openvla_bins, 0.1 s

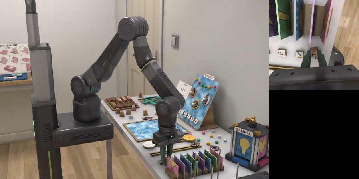R 130 285 1237, 0 96 28, -85 15 -50, 19. Base. Camera 653, -1 -96 -28

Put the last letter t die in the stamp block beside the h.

128 128 128 128 128 128 0 128 128 128
